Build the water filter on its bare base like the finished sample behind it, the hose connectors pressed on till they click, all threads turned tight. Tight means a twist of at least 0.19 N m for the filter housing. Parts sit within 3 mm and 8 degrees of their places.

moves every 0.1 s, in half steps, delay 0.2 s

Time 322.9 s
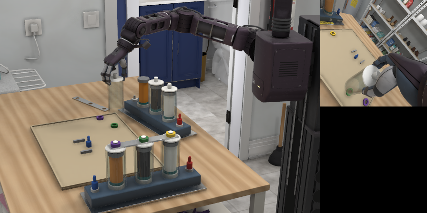C522 R467651705499600500422499437051t513508605i520571605m505572605r492534548l482534544e528613768

R557422580499484498500r499501499l500501499e550480570
R557424580500484500500e549482563
R558434581500484500500e554486562
R562450586502484499500
R554476577502486499500e555502557
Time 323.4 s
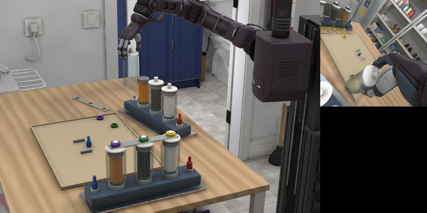C522 R481633725499600500431499428051t513508605i520571605m505572605r491535547l482535543e540608786

R542504556502488499500e542508543
R525516534
hold
hold
hold
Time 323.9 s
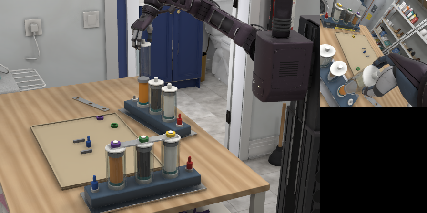C522 R490631739500600500438500422051t513508605i520571605m505572605r491535547l482536543e551609798

R503504498
R502514499500498500500
R502528499
R502540499
R502558499
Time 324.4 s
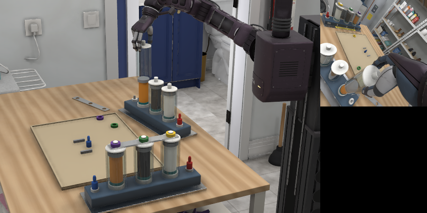C522 R491633739500600500438500421051t513508605i520571605m505572605r491535547l482536543e551610799

R503574498
R503582498
R503580498e508522511
R502566499e506518508
R502550499
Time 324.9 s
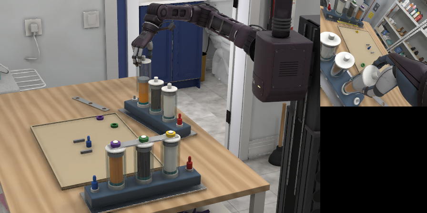C522 R491649739500600500439500421051t513508605i520571605m505572605r491535547l482536543e552616801

R502528499
hold
hold
hold
R502500496t503525496i498487499r500501500
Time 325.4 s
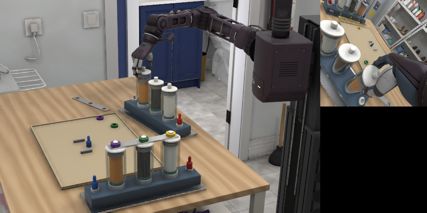C522 R490658739500600500438500421051t513508605i520571605m505572605r491535547l482536543e553619802

R502502496
R502506499
R502506499
R502508499
R503508498
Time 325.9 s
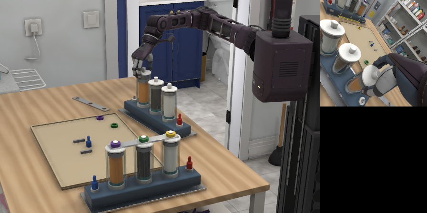C522 R490659739500600500439500421051t514508605i520571605m505571605r491536547l482536543e553619802

hold
R503502498
R503500498t500524496m500488498
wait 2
R502500499500518500500t500522497i499488499m500489498
R500500497500536500500t500520497i500489499m500490498
R500500497500556500500t501519497i499490499m500491498
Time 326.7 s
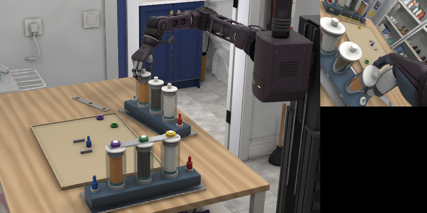C522 R490660739500600500438500421051t513508605i520571605m505572605r491536547l482536543e553620802

R500500497500566500500t501518498i499491500m500491499
R500500500500572500500t502517498
R500500500500570500500m500492499
R502496499500548500500t502516498i499491499e490486490
R502494499500522500500
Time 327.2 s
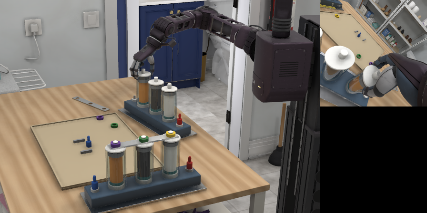C522 R490660739500600500411500455051t512508604i520571606m505572605r491536547l482536543e553618802

hold
R502494499t500515499
hold
Ri499492500
hold
R503498498
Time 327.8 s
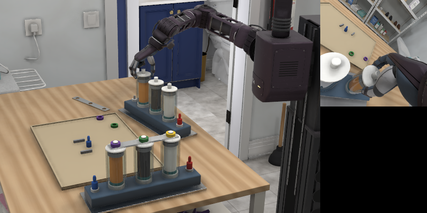C522 R490660739500600500403500475051t513508605i520571606m505572605r491536547l482536543e552617801

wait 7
Rt500511499i499494499m500495499
Rt500503500i500498500m500498500
Rt500499500i500501500m500501500
Rt500497500i500503500m500503500
Rt500494500i500505500m500505500
Rt500491500i500509500m500509500r500500501l500500502
Rt500493500i500506500m500506500r500498505l500499503
Rr500499504l501498505
R502500499500498500500r500497504l500499503
R504496499500490500500r500499504l501498503
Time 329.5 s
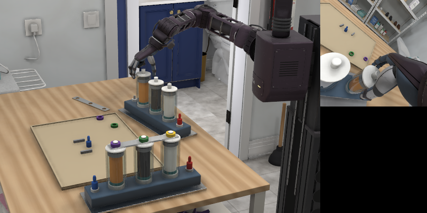C522 R490660739500600500403500475070t513498605i520580606m505581606r491535548l481535544e552617801

R508492501500482500500r500500504l501499503
R510490503500478500500
R510492507500478500500
R509494526r500500501
R508496544500494500500
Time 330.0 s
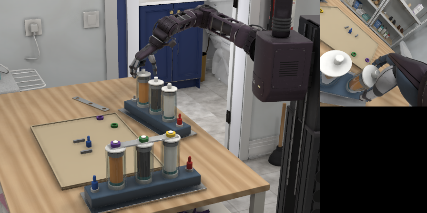C522 R491659740500600500406500465071t513497605i520580605m505581606r491534555l482533550e553617802

R511498552m500499500
R517500547i498494501
R529500536i499490502
R539498523i500489502
R544498509i501489502
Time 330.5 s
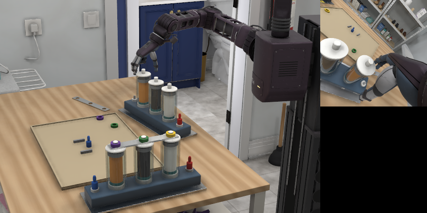C522 R493659749500600500409500459075t513497605i519588604m505581605r492534556l482533550e560620807

R546498495i502491502
R544500479i502494501
R542500466
R534502455i503501500
R525502449i503503500
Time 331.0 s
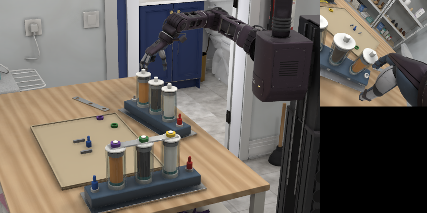C522 R502659752500600500408500460068t513497605i517575606m505581605r492534556l482533550e567622811

R515502444i501505500
R501502444i500505499m502506500e464480479
R486504451m502509500
R473504460m502510500
R464504475500500500500m501511500
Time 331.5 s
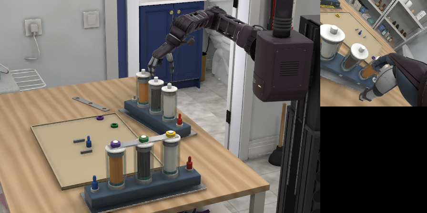C522 R508658741500600500408500460066t513497605i520579606m505574605r492534556l482533550e562620808

R458504487m500511499
R456502498m499508499
R457502512
R460500527m497502500
R467500539m496499500
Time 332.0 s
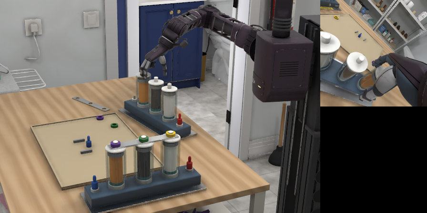C522 R500659735500600500409500459073t513497605i520580605m508585605r492534556l482533550e555617803

R477500547m496496500
R488500551m497495501
R503500550i498494502m499495501
R516500545i498491502m501496501
R529500536i499489503
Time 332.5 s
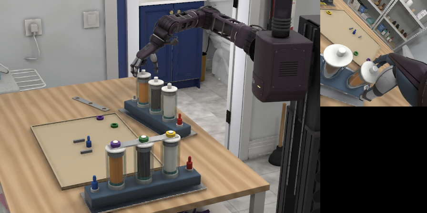C522 R492659744500600500409500459076t513497605i521587604m504585605r492534556l482533550e557619805

R537498523i500488503
R543498508i501488502
R546500495i502490501
R547502480
R543500468i503499500
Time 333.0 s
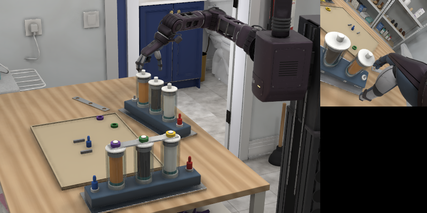C522 R497659753499600500408499460070t513497605i517579606m505581606r492534556l482533550e565622810

R535500457i502502500
R525500449i501506500
R514502445i500506500e470482483
R501502444i500505499m502506500
R486504451m503508500
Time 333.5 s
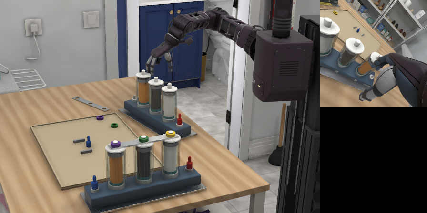C522 R507659746499600500408499460066t513497605i520575606m503576605r492534556l482533550e566622811

R475504459m502510499
R465504473m501511499
R458504484m500510499
R454502499m499508500
R457500512
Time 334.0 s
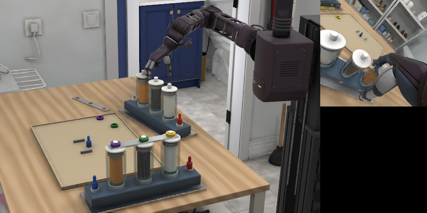C522 R504659735500600500409500459070t513497605i520580605m507579605r492534556l482533550e557618805

R460500527m497502500
R464500539m497499500
R474500549m496496500
R487500552m497495501
R501500552i498495501m499495501
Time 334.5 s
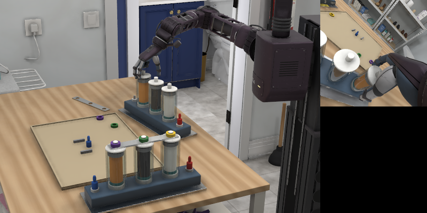C522 R494660739500600500409500459075t513497605i521582605m507588604r492534556l482533550e555619804

R515500546i498492502m501496501
R529498536i498490502
R539498526i499489502m501499500
R546500511i501490502
R548500497i501492502
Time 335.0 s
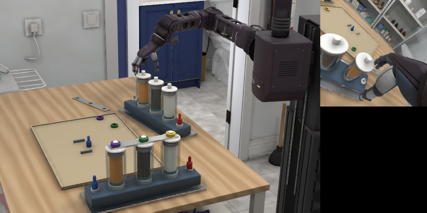C522 R494660751500600500408500460073t513497605i518585604m505581606r492534556l482533550e562621808

R546500481i502495501
R542500469i502498500
R535500457i503502500
R527500450i502505499e483486490
R514500442i501505499
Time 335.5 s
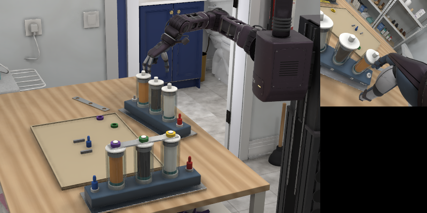C522 R504660750499600500409500460067t513497605i519574606m505581606r492534556l482533550e568623811

R501502442i500504499
R485504449m502506500
R473504460m502508500
R463502473m501509499
R458502484m500509499
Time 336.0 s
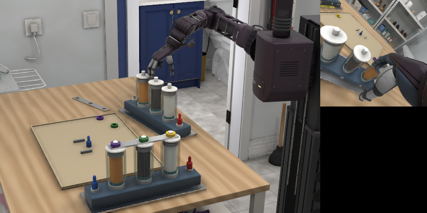C522 R507660738499600500409500459068t513497605i520580605m505575605r492534556l482533550e561619807

R454502499m499509499
R454502512500492500500
R453508520500462500500m497504500
R452514523500430500500m497500500
R460512520500426503500m498497501
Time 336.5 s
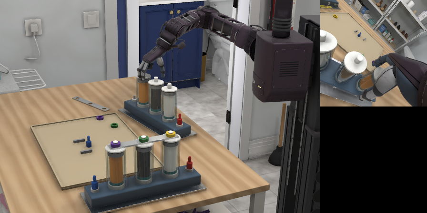C522 R498660735500600500410500457073t513497605i520580605m508585604r492534556l482533550e554618803

R477506509500454503500m500495501
hold
Rm501497500
R503498498
Rt499504500i500495500m500496500
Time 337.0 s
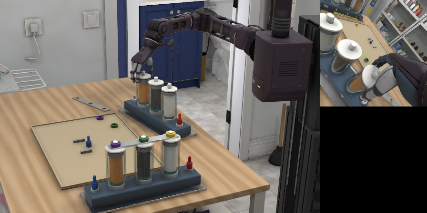C522 R490663739500600500434500425071t513497605i520580605m505582605r492534556l482533550e553621803

Rm500495500
Rt500504500i500495500m500495500
R502500499500502500500t500504500i500495500m500495500
R502500499500508500500t500504500i500495500m500495500
R502500499500530500500i500495500m500495500e504492502
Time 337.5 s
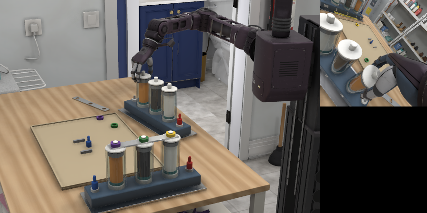C522 R490663739500600500434500425062t513501605i520575605m505577605r492534556l482533550e553621803

R503498498500554500500t500504500i499500500m500495500
R503498498500568500500m499500500
R502498499500568500500t500499500i499499500m500499500
R502500499500564500500t501508500i500494500m500495499r500500499l500500499
R502500499500564500500t501517499i499489500m500490499r500500497l500500498e482484483
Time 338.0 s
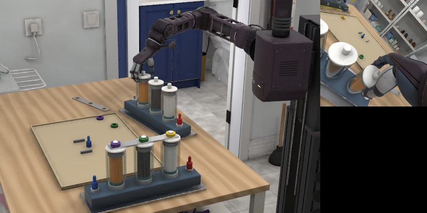C522 R490663739500600500415500448055t512505605i520573605m506573606r492534556l482533550e554619803

R502500499500564500500t502525497i499486499m499487498
R502498499500564500500l501500498e474476472
R502498499500564500500t505524496i498486498m499486497r500500498l501500498e472464466
R503498500500564500500t507524496r500500498e473450460
R503498500500552500500t509524496r500500498l500500498e477450459
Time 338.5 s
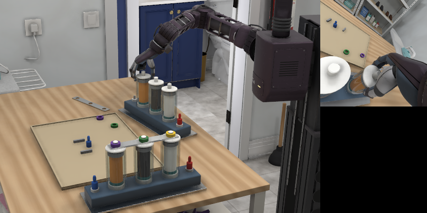C522 R490663739500600500400500498051t509508605i521571605m506572605r492534553l482533548e549616798

R503498500500536500500r500500498l500500498
R504498499500496500500t511524497r500500498e502504503
Rt514525497r500500498l500500498e507514512
hold
hold
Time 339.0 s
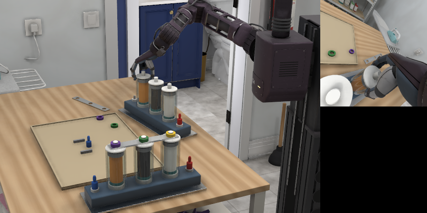C522 R490663739500600500404500529050t506508604i522569605m506572605r492533550l482533545e545608792

R503498498t512525496i496487499r500501499l500501499
Rt510520498i497489499m499489498
Rt504508500i499496500m499496500
R504496499t500499500i500501500m500501500r500499501l500499501
Rt500497500i500503500m500503500e502486496
R503492498t500495500i500505500m500505500
R502478496t502493500i499508500m500507500r500500503l500500501e506472495
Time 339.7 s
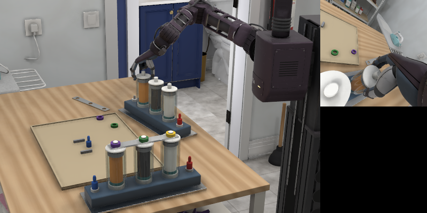C522 R490663739500600500403500524053t508507604i522571605m506572605r492534548l482534543e546609793

R499460498t503495500m499504500e511464494
R483440500500502500500i498503500r500500503l500500503e510452487
R462430503500506500500t502500500e503450478
R433452507500512500500r500500502e487466465
R413488510500514500500t501500500r500500502l501500501e468490457
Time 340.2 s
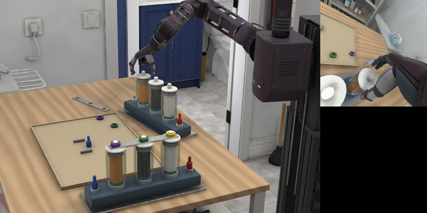C522 R489656739500600499403500525067t511500604i521580605m506579605r492533552l482533545e547602792

R410532510501514502500r500501503l501500503
R416562508501514502500r500500501l500500501
R433586507501512502500r500501501l500500502
R445596506501510502500
R454598505501508502500
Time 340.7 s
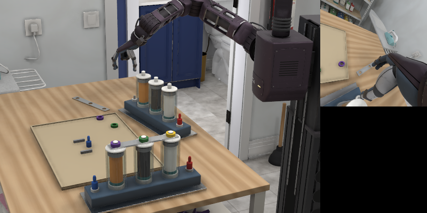C522 R470655742500600499406500535066t512500604i520579605m505579605r492534555l482533549e540600782

R460590503500508500500
R468576501
R480558500500504503500e486548491
R491532502e493536500
hold
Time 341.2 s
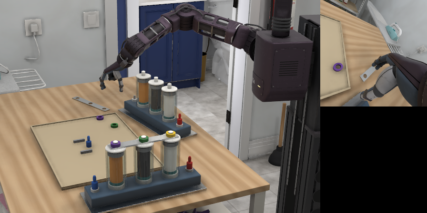C522 R458677743501600500409501542066t512500604i520579605m505579605r492534555l482533550e531612774

R502500499
hold
hold
hold
B500500501
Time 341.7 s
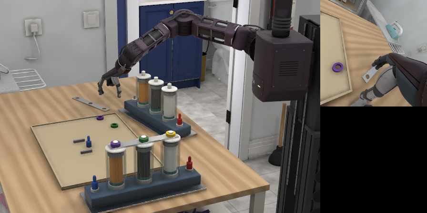C522 R457681743500600500409500542066t512500604i520579605m505579605r492534555l482533550e530617774

B500500507
B500500521
B500500538
B501500552
B501500562
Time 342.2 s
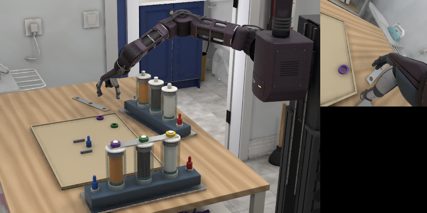C522 R456681737499600499408500539066t512500604i520579605m505579605r492534555l482533550e528617772

R502500499 B501501568
B501501572
B501500570
B500500563
B500500554
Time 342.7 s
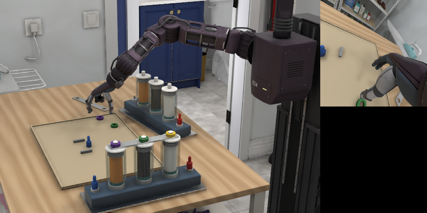C522 R452681696500600500401500516066t512500604i520579605m505579605r492534555l482533550e515617748

B501500541
B501500526
hold
hold
hold
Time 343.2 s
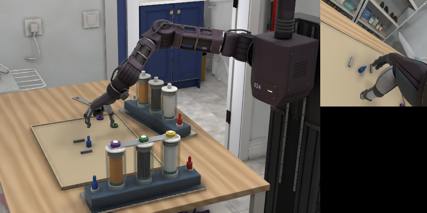C522 R455682669500600500400500500066t512500604i520579605m505579605r492534555l482533550e508617728

hold
hold
R490496493500502500500t500502500i500498500m500498500
R477496489500504500500t500512500i500488500m500488500
R465504483500506500500i500488500
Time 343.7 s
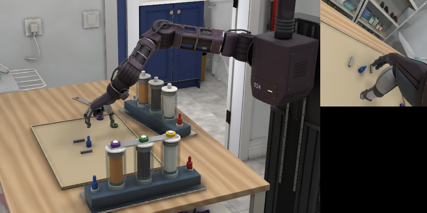C522 R455681670500600499400500501066t512500604i520579605m505579605r492534555l482533550e508617728

R460514480t500511500i500489500m500488500
R462520483501504502500t500501500i500499500m500499500
R473520487501504502500t501509499i500496500m500495499r500500499l500500499
R487512492t500503500i500496500m500496500r499500500l501500500
Rt500504500l500500501
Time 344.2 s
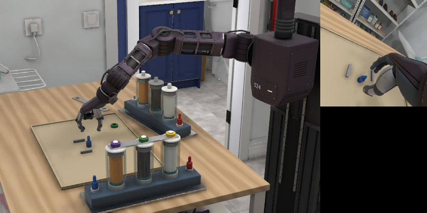C522 R446684666500600500400500505043t512512605i520567605m505567605r492534555l482533550e508621720

Rt500505499i500496499m500497499l501500500
R503498500500500500500t501516497i499492499m500493498r500500498l500500498
Rt500500501i500499500m500501500r501500500l500500499
Rt500496501i500502501m500502501l500500501
R503506500t499499501i500497500m500497501r500500501
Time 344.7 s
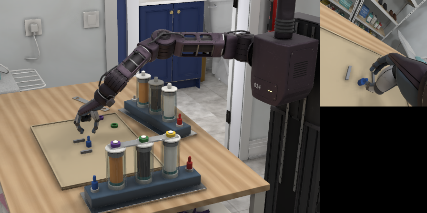C522 R444685666500600500400500505022t513524603i520559605m505559604r491534554l482533549e508623717

R503520500t500504500i500495500m500496500l500500501
R503530500m500495500
R503532500t500504500i500496500m500495500
R503526500t500504500i500495500
R503518500m500495500
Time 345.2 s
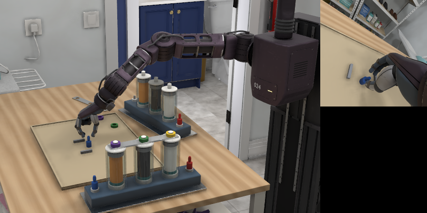C522 R444689666500600500400500505019t513524604i520555605m505557605r492534555l482533550e508625717

R503512498t500504500i500495500m500495500
Rt500504500i500495500m500495500
Rt500504500i500495500m500495500
Rt500504500i500495500m500499500
R503498500t500502500i500494500
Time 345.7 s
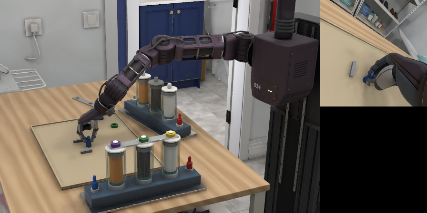C522 R444693666500600500400500505008t513529605i520549605m505550605r492534555l482533550e508628716

Rt500503499i500498499m500498499
Rt501507497i499497498m500495498r500500499l500500499
Rt501508497i499499498r500500497l501500498
Ri499498499
Rl501500498
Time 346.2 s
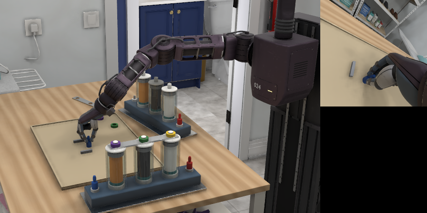C522 R444693666500600500400500505005t513530604i520545605m505549606r492534555l482533550e508628716

Rr500500498l500500498
R506496501r500500498l500500498
R515480504500494500500e496480515
R529462509501486502500e498460541
R553444518501474504500r500501499l500501499e498444571
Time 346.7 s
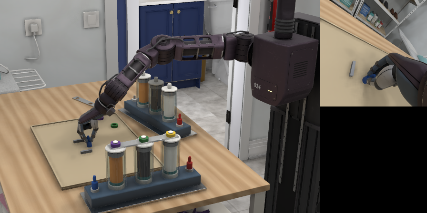C522 R445693666500600500400500505005t513531604i520546605m505550606r492534551l482533547e508628716

R576436526501464504500
R590432530501456504500t500507498r500501499l500501499
R587436530501456504500t500508498i499496499m500494498r500501498l500501499
R573452525500464503500t501509497i499496498l500501498
R558468517501472502500m499494497r500501498
